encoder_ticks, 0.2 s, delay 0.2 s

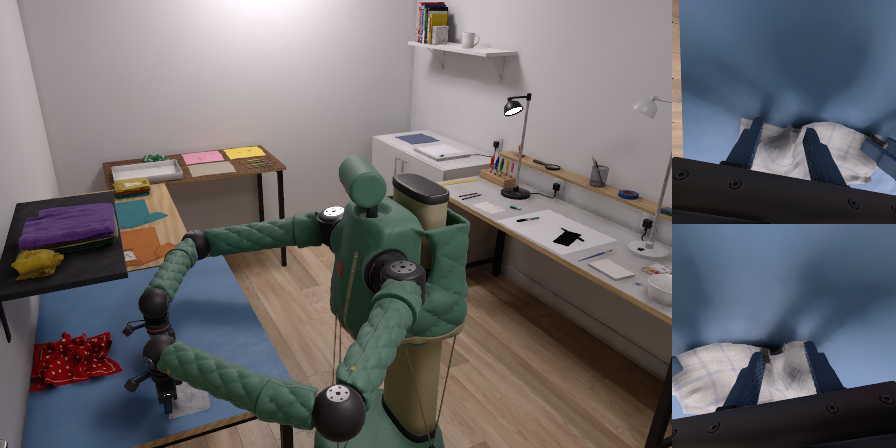R joints 81 28 -80 99 84 -88 70, 776 22 24, 2 15 -99, 0 -99 -15, 47. L joints 87 49 -89 103 96 -77 54, 790 185 28, 2 -26 -96, 0 -96 26, 47. Torso joints 468. Base. Camera 838 1439 1065, -38 -84 -40, -91 41 0
2967,2367,1136,3180,3003,1047,2847,47,3042,2600,1040,3220,3138,1176,2660,47,468,0,0,2048

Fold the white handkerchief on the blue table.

2982,2361,1119,3177,2996,1010,2852,48,3072,2583,1006,3221,3104,1126,2683,48,469,0,0,2048
